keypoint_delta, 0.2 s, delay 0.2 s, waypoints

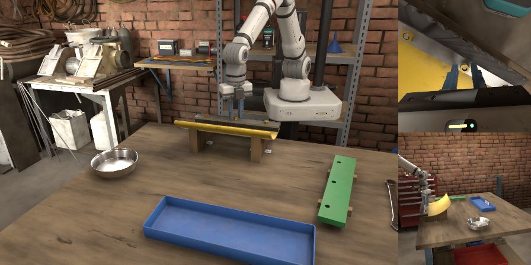R 116 427 1046, 0 100 0, 97 -1 24, 25. Base. Camera 529, -2 43 90, 100 4 0

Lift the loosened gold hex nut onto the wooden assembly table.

R500500500508499536494500463
